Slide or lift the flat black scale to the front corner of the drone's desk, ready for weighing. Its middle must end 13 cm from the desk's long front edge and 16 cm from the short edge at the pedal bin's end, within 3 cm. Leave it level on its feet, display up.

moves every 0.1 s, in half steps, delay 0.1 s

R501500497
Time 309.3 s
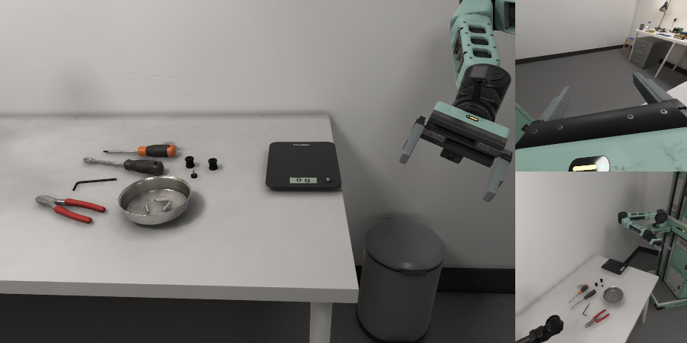C530 R561581382447521418416474547110e623546506

R494498507500502500500
R482496520499504498500
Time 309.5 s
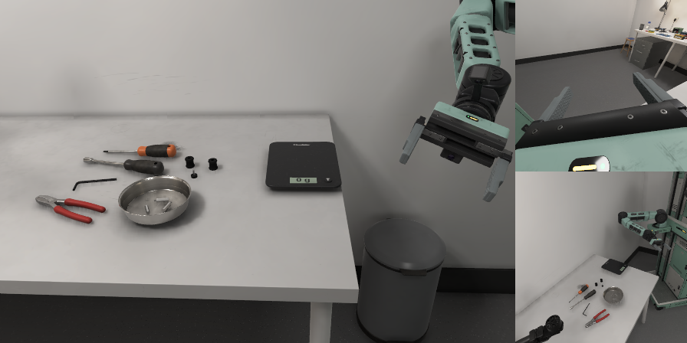C530 R561581382447521418416474548110e623546506

R466494545499512496500
R454492569499520492500
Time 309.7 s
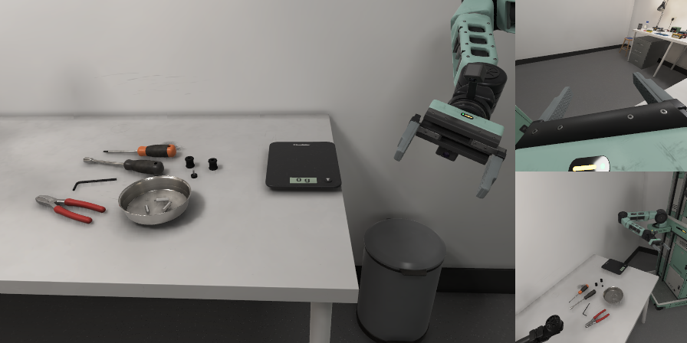C530 R558581386445521420417475551110e626546508

R451492583498528488500
R456492586497532486500
